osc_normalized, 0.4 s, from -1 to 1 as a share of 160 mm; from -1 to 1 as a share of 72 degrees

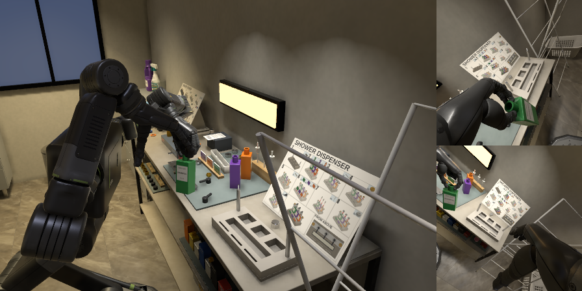R 322 -344 431, 0 0 -100, 89 45 0, 96, tips 15 -12 123, 21 106 124, 4 106 125, -13 107 122, -28 104 102. L 356 43 268, -6 -23 -97, -97 26 0, 17, tips 14 -31 124, 23 -63 125, 5 -64 125, -10 -43 56, -22 -42 51. Base. Camera 415 -1051 736, 5 93 -37, 100 -6 -2

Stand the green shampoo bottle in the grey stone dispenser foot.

[0.002, 0.000, -0.001, 0.000, 0.000, 0.000, -1.00, 0.000, 0.000, 0.000, 0.000, 0.000, 0.000, 0.000, 0.000, 0.000, 0.000, 0.000, 0.000, 0.000, 0.000, 0.000, 0.455, -0.349, 0.003, 0.036, -0.062, -0.201, 0.96, 0.000, 0.006, 0.000, 0.000, 0.000, 0.000, 0.000, 0.000, 0.000, 0.000, 0.000, 0.000, 0.000, 0.000, 0.000, 0.000, 0.000, 0.000]
